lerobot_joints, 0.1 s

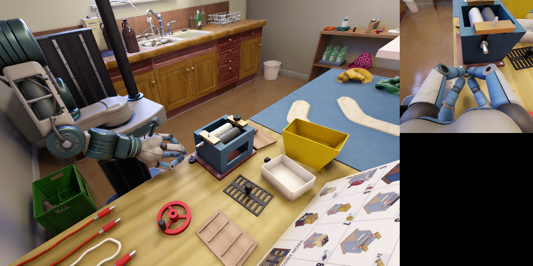R joints 95 -86 39 127 -53 4 60, 396 52 75, 20 77 -60, 58 -59 -57, 15, tips 0 -17 158, 17 0 158, 0 17 158, -17 0 157. Torso joints 579. Base. Camera 816 -230 524, -59 55 -60, 73 68 -10
{"j1.pos": 94.7, "j2.pos": -86.1, "j3.pos": 39.1, "j4.pos": 126.6, "j5.pos": -52.9, "j6.pos": 3.8, "j7.pos": 60.1, "grip.pos": 9, "thumb_x.pos": 0.0, "thumb_y.pos": -17.1, "thumb_z.pos": 157.6, "index_x.pos": 17.0, "index_y.pos": 0.0, "index_z.pos": 157.5, "middle_x.pos": 0.0, "middle_y.pos": 16.6, "middle_z.pos": 157.5, "ring_x.pos": -16.8, "ring_y.pos": 0.0, "ring_z.pos": 157.5, "t1.pos": 579.4, "forward.pos": 0.0, "left.pos": 0.0, "turn_left.pos": 0.0}

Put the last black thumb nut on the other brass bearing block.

{"j1.pos": 92.4, "j2.pos": -87.5, "j3.pos": 41.9, "j4.pos": 126.2, "j5.pos": -52.0, "j6.pos": -0.6, "j7.pos": 60.5, "grip.pos": 9, "thumb_x.pos": 0.0, "thumb_y.pos": -17.3, "thumb_z.pos": 157.7, "index_x.pos": 16.7, "index_y.pos": 0.0, "index_z.pos": 157.8, "middle_x.pos": 0.0, "middle_y.pos": 17.0, "middle_z.pos": 158.2, "ring_x.pos": -17.1, "ring_y.pos": 0.0, "ring_z.pos": 157.6, "t1.pos": 579.4, "forward.pos": 0.0, "left.pos": 0.0, "turn_left.pos": 0.0}
